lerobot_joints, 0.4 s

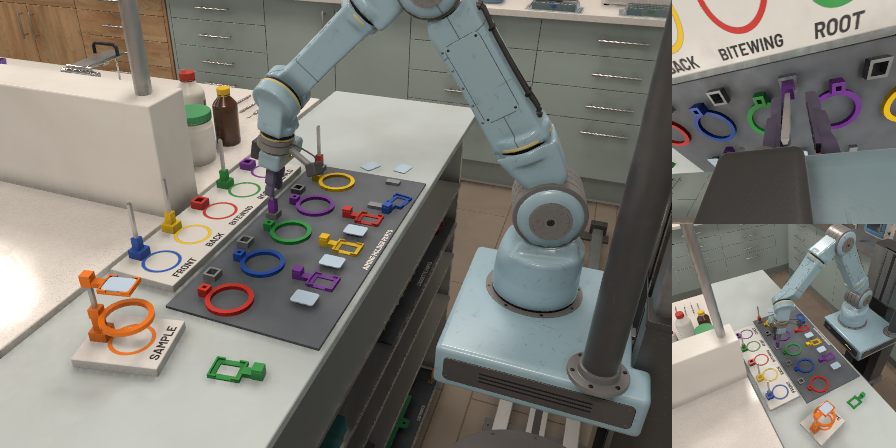R joints -10 26 -6 109 -6 40 -9, 561 43 971, 18 1 -98, 0 -100 -1, 22. Torso joints 503. Camera 20 972 1529, 34 -79 -51, -92 -39 -2
{"j1.pos": -10.0, "j2.pos": 26.1, "j3.pos": -6.4, "j4.pos": 109.3, "j5.pos": -5.7, "j6.pos": 39.9, "j7.pos": -9.5, "grip.pos": 31, "t1.pos": 503.0}

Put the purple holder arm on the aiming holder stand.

{"j1.pos": -9.8, "j2.pos": 26.3, "j3.pos": -6.4, "j4.pos": 109.6, "j5.pos": -5.4, "j6.pos": 39.2, "j7.pos": -9.5, "grip.pos": 0, "t1.pos": 503.1}
